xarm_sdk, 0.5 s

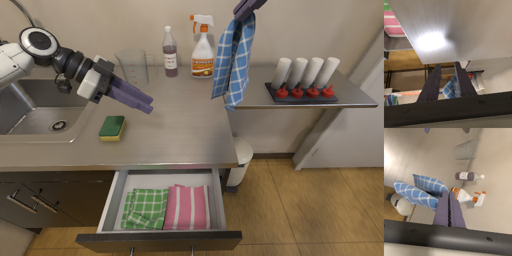R 604 -108 1268, 54 41 -74, 74 20 65, 2. L 559 130 1048, 11 -73 -67, 99 15 0, 31. Base. Head 0 46. Camera 151 0 1370, 70 0 -72, 0 -100 0
right.set_servo_cartesian([603.8, -108.0, 1268.3, 138.7, -11.1, 114.5])
right.set_gripper_position(15)
left.set_servo_cartesian([559.0, 129.7, 1047.7, -179.9, 47.9, 98.5])
left.set_gripper_position(209)
base.move(0.0, 0.0, 0.0)
head.move(0.0, 45.9)

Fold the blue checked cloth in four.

right.set_gripper_position(21)
base.move(0.2, 0.0, 0.0)
head.move(0.0, 45.8)
